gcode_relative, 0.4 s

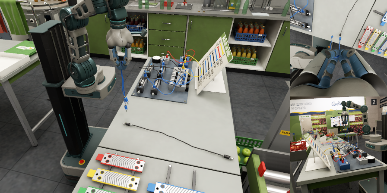R 348 -296 1190, 0 0 -100, -53 -85 0, 0, tips 0 -9 160, 10 0 160, 0 10 161, -10 0 160. Base. Camera 574 -1046 1584, -13 80 -59, 99 16 -1

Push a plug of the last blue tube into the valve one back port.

M100 (base) 11.6 0.0 0.0
